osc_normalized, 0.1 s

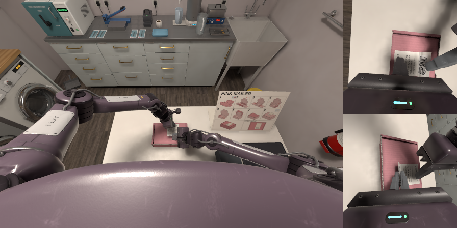R 379 -17 108, 36 51 -78, 90 1 43, 4. L 459 -16 93, 0 -39 -92, -100 -1 0, 0. Base. Head 0 60. Camera 122 -2 828, 50 0 -87, 0 -100 0

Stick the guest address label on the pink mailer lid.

[0.002, 0.003, -0.003, 0.000, 0.000, 0.000, 0.78, 0.000, 0.002, 0.000, 0.000, 0.000, 0.000, 1.00, 0.000, 0.000, 0.000, 0.000, 0.000]
